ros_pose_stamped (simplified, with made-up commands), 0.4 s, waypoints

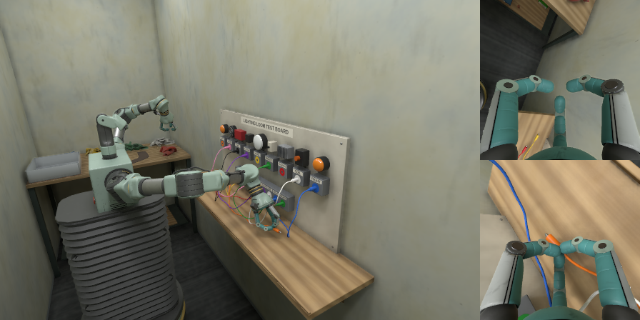R 543 -587 39, 13 -57 -81, -17 79 -59, 1, tips 0 -7 129, 10 3 133, -8 3 133. L 438 477 284, 29 51 -81, 40 70 59, 23, tips 0 19 133, 16 -10 132, -17 -10 133. Base. Camera -4 -1348 640, 45 84 -31, 88 -48 -4
right_pose: {position: {x: 0.5430, y: -0.5866, z: 0.0395}, orientation: {x: -0.104, y: 0.946, z: -0.306, w: 0.036}}
right_gripper: {position: 0.0012}
right_thumb: {thumb_x: 0.0000, thumb_y: -0.0073, thumb_z: 0.1294}
right_index: {index_x: 0.0095, index_y: 0.0030, index_z: 0.1327}
right_middle: {middle_x: -0.0079, middle_y: 0.0032, middle_z: 0.1327}
left_pose: {position: {x: 0.4381, y: 0.4775, z: 0.2843}, orientation: {x: 0.246, y: 0.919, z: 0.297, w: 0.080}}
left_gripper: {position: 0.0225}
left_thumb: {thumb_x: 0.0000, thumb_y: 0.0193, thumb_z: 0.1326}
left_index: {index_x: 0.0162, index_y: -0.0099, index_z: 0.1324}
left_middle: {middle_x: -0.0169, middle_y: -0.0099, middle_z: 0.1329}
base: {forward: 0.0000, left: 0.0000, turn_left: 0.000}

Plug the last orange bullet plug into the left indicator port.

right_pose: {position: {x: 0.4271, y: -0.5507, z: 0.0528}, orientation: {x: -0.091, y: 0.947, z: -0.308, w: 0.032}}
right_gripper: {position: 0.0000}
right_thumb: {thumb_x: 0.0000, thumb_y: -0.0033, thumb_z: 0.1272}
right_index: {index_x: -0.0023, index_y: -0.0009, index_z: 0.1242}
right_middle: {middle_x: 0.0036, middle_y: -0.0024, middle_z: 0.1236}
left_pose: {position: {x: 0.4379, y: 0.4775, z: 0.2843}, orientation: {x: 0.246, y: 0.919, z: 0.297, w: 0.080}}
left_gripper: {position: 0.0238}
left_thumb: {thumb_x: 0.0000, thumb_y: 0.0199, thumb_z: 0.1327}
left_index: {index_x: 0.0160, index_y: -0.0099, index_z: 0.1325}
left_middle: {middle_x: -0.0168, middle_y: -0.0103, middle_z: 0.1328}
base: {forward: 0.0002, left: 0.0000, turn_left: 0.000}
